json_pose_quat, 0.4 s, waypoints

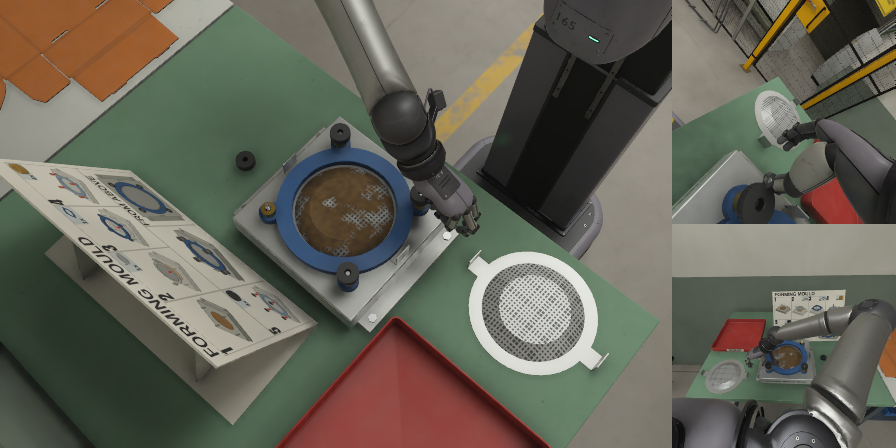R 382 7 97, 0 0 -100, -1 100 0, 40, tips 10 16 104, 20 68 105, 6 69 105, -9 34 55. Base. Camera 768 176 991, -27 -29 -92, -68 74 -3
{"arm": {"position": [0.382, 0.007, 0.097], "rotation": [0.002, -0.004, 1.000, 0.000], "gripper": 0.040, "thumb": [0.010, 0.016, 0.104], "index": [0.020, 0.068, 0.105], "middle": [0.006, 0.069, 0.105], "ring": [-0.009, 0.034, 0.055]}, "base": [0.000, 0.000, 0.000]}

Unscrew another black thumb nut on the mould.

{"arm": {"position": [0.375, -0.033, 0.096], "rotation": [0.001, -0.002, 1.000, 0.001], "gripper": 0.047, "thumb": [0.016, 0.008, 0.104], "index": [0.020, 0.069, 0.105]}}
